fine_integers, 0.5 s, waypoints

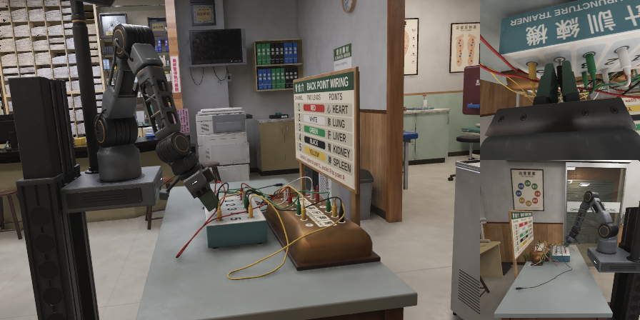R 355 -281 105, 49 1 -87, 0 100 1, 11. Base. Camera 323 -1284 390, 11 98 -16, 99 -12 -6
35452,-28141,10535,17,26258,82,1054,0,0,0

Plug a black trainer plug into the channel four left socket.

35441,-28155,9600,18,26261,81,0,1,0,-5
